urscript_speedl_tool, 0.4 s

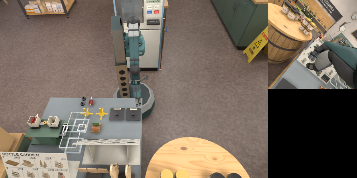R -19 1037 744, 0 99 -17, 0 -17 -99, 18, tips 15 31 125, 23 63 126, 7 63 125. Base. Camera 2067, -4 76 64, 100 5 0

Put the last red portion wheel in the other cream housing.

speedl(in_tool([-0.002, 0.000, 0.000, 0.00, 0.00, 0.00]), a=5)
rq_move(208)
set_thumb([0.000, 0.000, 0.000])
set_index([0.000, 0.000, 0.000])
set_middle([0.000, 0.000, 0.000])
set_base([0.136, -0.009, -0.365])
